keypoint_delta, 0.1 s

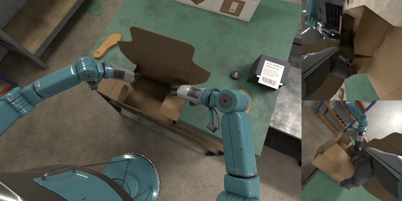R 74 613 220, -10 98 20, -86 -18 48, 73, tips 15 3 125, 21 92 126, 5 90 126. L -128 646 361, 27 77 57, -93 5 37, 0, tips 14 -40 124, 22 -51 126, 5 -52 125. Base. Camera 707, -8 94 33, 100 8 0

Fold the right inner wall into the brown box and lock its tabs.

R516489481498507497484484530t500493500i499514498m500507499 L501509502497502498497502498t506466483i497523487m500511494 B500500500
